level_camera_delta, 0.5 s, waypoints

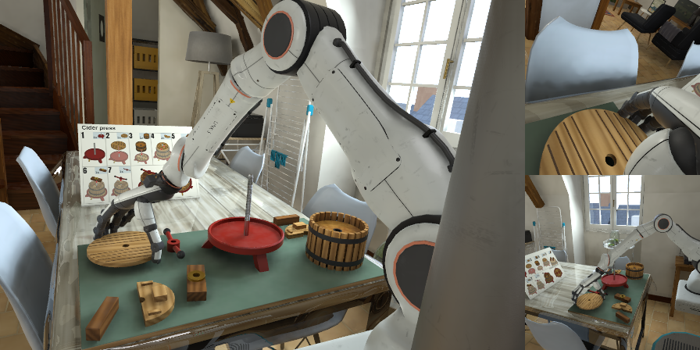R -304 429 806, -9 99 -14, -90 -2 43, 136, tips 22 -25 169, 30 162 168, 5 163 168, -18 159 167, -40 156 140. Base. Camera 463, 2 25 97, 100 -9 0

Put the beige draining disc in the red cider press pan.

R499492500500500500500t500509502i499489505m501497502r500500500l500500500 B500500500
